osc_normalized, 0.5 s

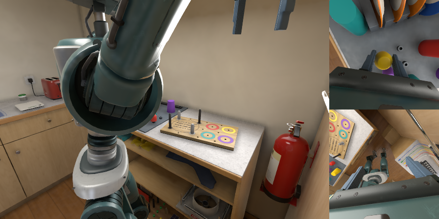R 360 -209 1374, 0 0 -100, 0 -100 0, 110. L 145 618 933, 0 36 -93, 100 3 1, 43. Base. Camera 53 -533 1341, 26 89 -37, 96 -29 -2

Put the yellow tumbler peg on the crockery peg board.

[0.000, 0.000, 0.000, 0.000, 0.000, 0.000, -1.00, 0.259, -0.217, 0.341, 0.002, -0.003, -0.223, 0.40, 0.000, 0.000, 0.000]
